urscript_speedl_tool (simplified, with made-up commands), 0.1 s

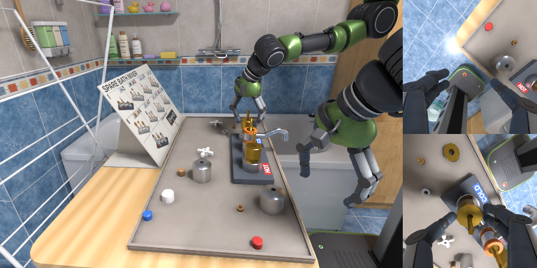R 154 299 734, 7 100 -3, 84 -7 -54, 48, tips 0 -33 145, 12 32 147, -12 32 147. L 223 262 334, 0 100 0, -52 0 85, 74, tips 0 46 145, 12 -45 146, -12 -45 147. Base. Camera 406, -1 43 90, 100 3 0

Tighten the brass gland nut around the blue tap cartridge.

right: speedl(in_tool([0.001, -0.006, -0.001, -0.02, 0.09, -1.32]), a=5)
right: rq_move(157)
right: set_thumb([0.000, 0.000, 0.000])
right: set_index([0.000, 0.000, 0.000])
right: set_middle([0.000, 0.000, 0.000])
left: speedl(in_tool([0.000, 0.000, 0.000, 0.00, 0.00, 0.00]), a=5)
left: rq_move(106)
left: set_thumb([0.000, 0.000, 0.000])
left: set_index([0.000, 0.000, 0.000])
left: set_middle([0.000, 0.000, 0.000])
set_base([0.000, 0.000, 0.00])
